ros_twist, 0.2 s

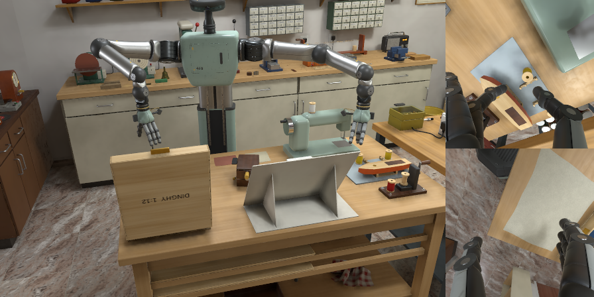R 422 -301 951, 1 1 -100, 70 71 1, 126, tips 0 -75 145, 23 74 147, 0 74 147, -23 74 147. L 417 727 929, 7 -3 -100, -91 41 -8, 44, tips 0 32 145, 23 -101 131, 0 -30 147, -23 -103 129. Base. Camera 2147 205 1675, -91 -7 -41, -6 100 -4

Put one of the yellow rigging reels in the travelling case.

right_twist: {linear: {x: 0.000, y: 0.000, z: 0.000}, angular: {x: 0.00, y: 0.00, z: 0.00}}
right_gripper: {position: 0.126}
right_thumb: {thumb_x: 0.000, thumb_y: 0.000, thumb_z: 0.000}
right_index: {index_x: 0.000, index_y: 0.000, index_z: 0.000}
right_middle: {middle_x: 0.000, middle_y: 0.000, middle_z: 0.000}
right_ring: {ring_x: 0.000, ring_y: 0.000, ring_z: 0.000}
left_twist: {linear: {x: -0.032, y: 0.072, z: -0.140}, angular: {x: -0.01, y: 0.05, z: -0.07}}
left_gripper: {position: 0.044}
left_thumb: {thumb_x: 0.000, thumb_y: 0.000, thumb_z: 0.000}
left_index: {index_x: 0.000, index_y: 0.000, index_z: 0.000}
left_middle: {middle_x: 0.000, middle_y: 0.000, middle_z: 0.000}
left_ring: {ring_x: 0.000, ring_y: 0.000, ring_z: 0.000}
cmd_vel: {linear: {x: 0.000, y: 0.000}, angular: {z: 0.00}}
